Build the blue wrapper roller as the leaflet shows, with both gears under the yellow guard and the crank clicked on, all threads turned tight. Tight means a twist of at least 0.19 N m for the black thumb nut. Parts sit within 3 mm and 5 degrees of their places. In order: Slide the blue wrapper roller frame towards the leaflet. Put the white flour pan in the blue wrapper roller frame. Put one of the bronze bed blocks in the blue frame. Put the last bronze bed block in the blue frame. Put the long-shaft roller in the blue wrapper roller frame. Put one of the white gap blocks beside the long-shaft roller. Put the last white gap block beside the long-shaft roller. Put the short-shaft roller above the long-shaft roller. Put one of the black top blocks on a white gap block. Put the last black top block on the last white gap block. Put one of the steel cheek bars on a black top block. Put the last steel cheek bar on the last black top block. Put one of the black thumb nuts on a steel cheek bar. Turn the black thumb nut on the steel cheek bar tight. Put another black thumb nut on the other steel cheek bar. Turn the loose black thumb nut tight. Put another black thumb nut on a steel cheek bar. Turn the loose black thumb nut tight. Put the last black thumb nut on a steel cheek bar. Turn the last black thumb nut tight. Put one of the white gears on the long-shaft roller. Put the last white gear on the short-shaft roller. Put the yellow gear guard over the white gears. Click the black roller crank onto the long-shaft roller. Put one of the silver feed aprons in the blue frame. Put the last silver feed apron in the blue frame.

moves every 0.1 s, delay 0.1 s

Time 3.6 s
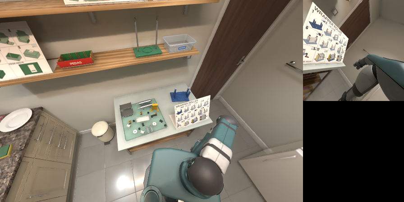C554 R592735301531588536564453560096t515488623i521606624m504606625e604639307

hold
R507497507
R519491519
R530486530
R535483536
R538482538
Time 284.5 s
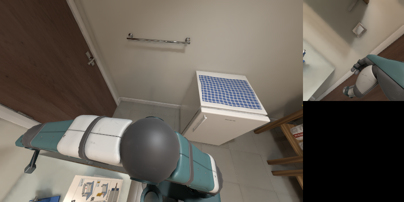C554 R374626272476597504404476516050t515514624i521579625m504579625e496551256

B471501506
B464500508
B458500511
B453499510
B448499509
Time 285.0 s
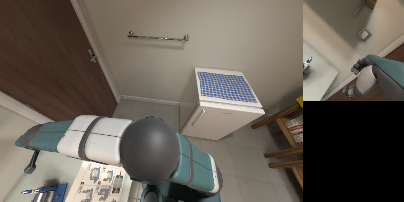C554 R374626272476597504404476516050t515514624i521579625m504579625e497551258

B443499508
B438499507
B434498507
B431498506
B429498503
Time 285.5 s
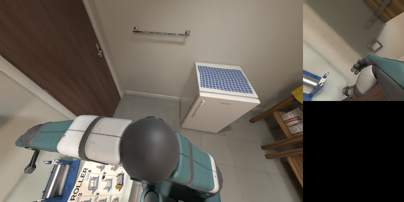C554 R374626272476597504404476516050t515514624i521579625m504579625e497551259

B426498501
B425498500
B424498499
B423499498
B424499497
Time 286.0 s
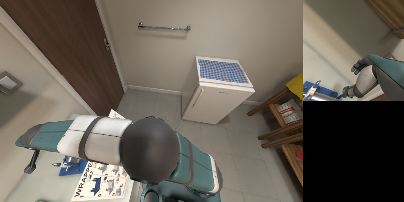C554 R374626272476597504404476516050t515514624i521579625m504579625e497551260

B425499497
B427499498
B429499497
B432499497
B435499497
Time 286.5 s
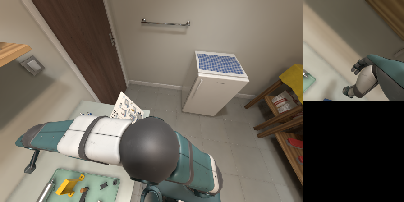C554 R374626273476597504404476516050t515514624i521579625m504579625e497551259

B439499497
B444499498
B448500498
B454500497
B460500498
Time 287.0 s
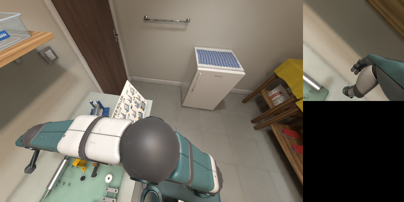C554 R374626273476597504404476516050t515514624i521579625m504579625e497551258

B466500499
B472500499
B479500499
B486500500
B492500500
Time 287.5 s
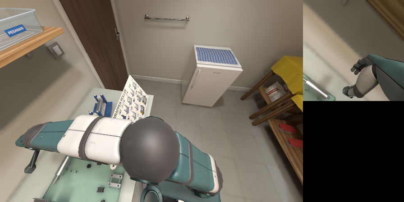C554 R374626273476597504404476516050t515514624i521579625m504579625e497551257

hold
hold
hold
hold
R499502499 B500500500
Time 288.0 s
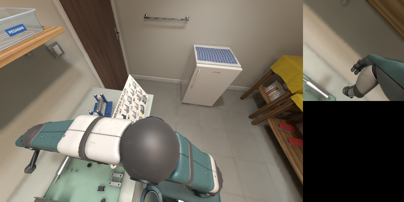C554 R374626273476597504404476516050t515514624i521579625m504579625e496551256

R496516498
R491531497500499500500
R487544495
R485550494500499500500
R485553494500499501500
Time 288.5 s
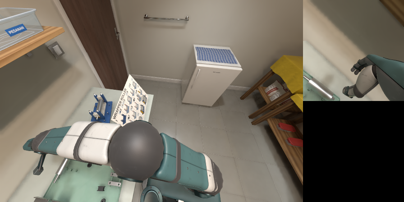C554 R370640271477597504404477515050t515514624i521579625m504579625e491556256

R485553494500499501500
R485554493500499500500
R485553493500498500500
R485553494
R485552494500499501500
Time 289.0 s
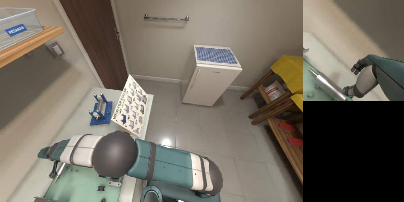C554 R362668268477597503404477513050t515514624i521579625m504579625e476572257

R487546495500499501500
R490536495
R495520497
hold
R500499500
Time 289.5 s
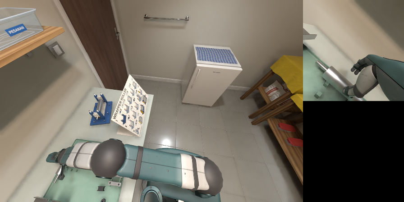C554 R357686266476597503404476511050t515514624i521579625m504579625e467588257

hold
hold
hold
hold
R501511499
R501522498
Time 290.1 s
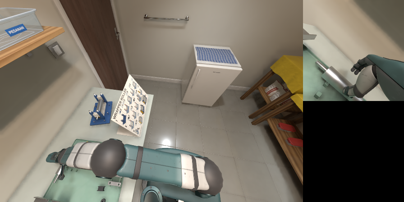C554 R357686266476597503404476511050t515514624i521579625m504579625e467588257

R501526498
R500520499
R501511500
R501504500
hold
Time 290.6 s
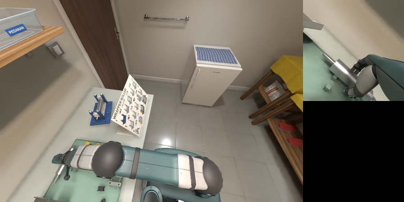C554 R357696265476597503404476511050t515514624i521579625m504579625e465595257

hold
Rt500506500i500495500m500495500
hold
Rt500506500i500495500m500495500
Rt500505500i500495500m500495500
Rt500504500i500495500m500495500
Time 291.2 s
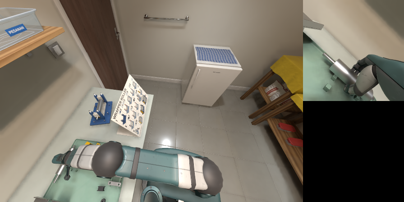C554 R357696265476597503404476511039t515520625i521574625m504575625e465595257

Rt500501500i500500499m500501500
Rt501516496i499490497m500495498
Rt503533489i499479494m500489496
Rt505543481i499470490m500484495
hold
Rt505542481i499470490m501483495
hold
Ri499470489
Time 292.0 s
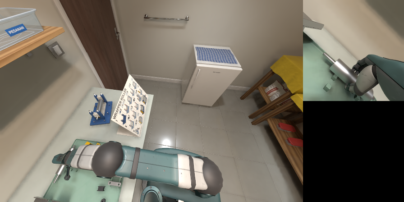C554 R357696265476597503404476511033t515524624i521572625m504572625e465595257

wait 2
R500484501500500500500
R500468503
R501456514500502498500
R504453526499504495500
R504454535498506494500
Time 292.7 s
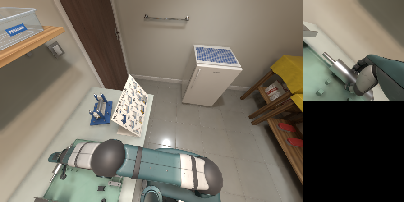C554 R357686267477597503403477512033t515524624i521572625m505572625e467588257

R504457539498506494500
R505460539499506493500
R504460540499506493500
R505460541498506494500
R505460540498506494500
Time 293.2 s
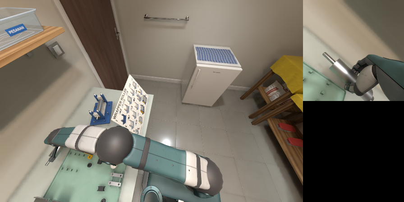C554 R360666286489599502403489523033t515524624i521572625m505572625e473580264

R505465534498505495500
R503473527499504496500
R502484516
R501493507500501499500
R501497501
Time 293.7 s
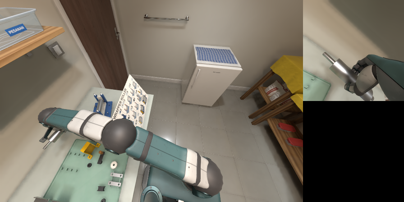C554 R362651301498600500405498531033t515524624i521572625m505572625e474580270

hold
hold
hold
R501497500
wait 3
B502500500
B506500500
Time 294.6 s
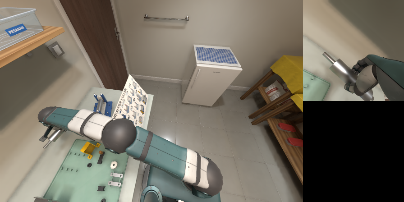C554 R362651302498600500405498532033t515524624i521572625m505572625e474581270

B514500499
B522500499
B529500499
B536500499
B543500499
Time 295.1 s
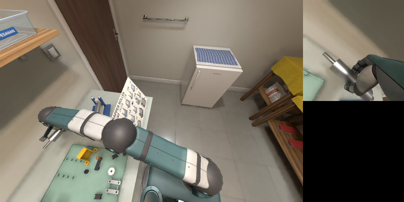C554 R362651302498600500405498532033t515524624i521572625m505572625e474581269

B549500498
B554500498
B560500497
B564500497
B568500497
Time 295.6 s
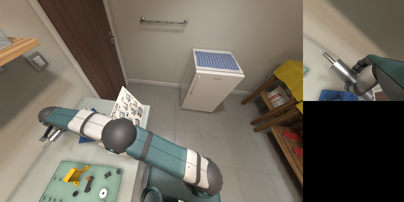C554 R362651302498600500405498532033t515524624i521572625m505572625e473581267

B571500497
B573500496
B574500496
B576500496
B575500496
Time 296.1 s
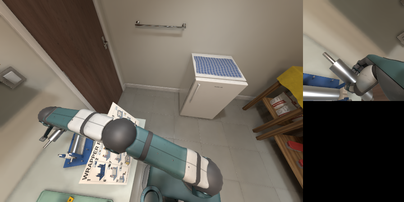C554 R362651302498600500405498532033t515524624i521572625m505572625e473581266

B574500496
B573500497
B571500497
B567500497
B563499496
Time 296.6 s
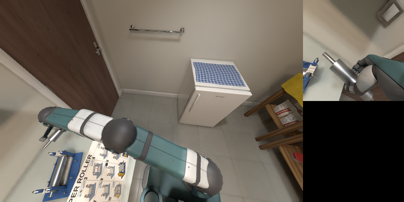C554 R362651302498600500405498532033t515524624i521572625m505572625e473581266

B559499497
B554500499
B548500500
B541500499
B534500498
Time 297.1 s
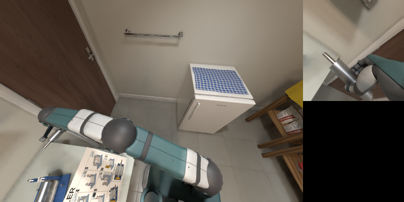C554 R362651302498600500405498531033t515524624i521572625m505572625e474581268

Rm500483493 B528500499
B521500499
B513500499
B505500500
B501500508
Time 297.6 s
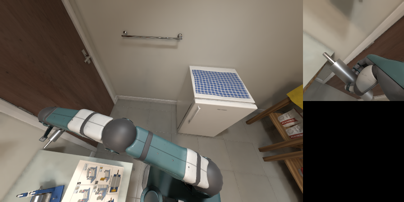C554 R362651302498600500405498532033t515524624i521572625m504572625e474581269

B499500522
R501498499 B499500538
R501498498 B500500551
R500497498 B500500562
B500500570
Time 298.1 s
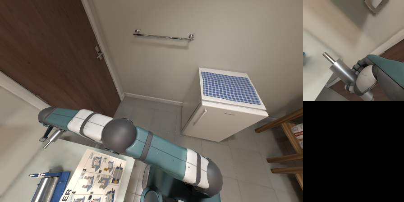C554 R362651301498600500405498531033t515524624i521572625m504572625e475580272

R501497499 B500500575
B500500575
B500500572
B500500565
B500500555
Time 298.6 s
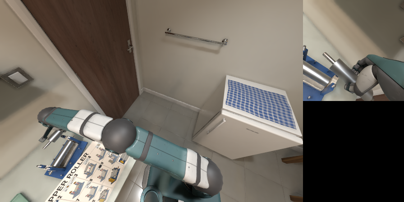C554 R362651301498600500405498531033t515524624i521572625m504572625e475580272

R501497501 B500500541
B500500527
R501498501 B500500512
R502498502
hold
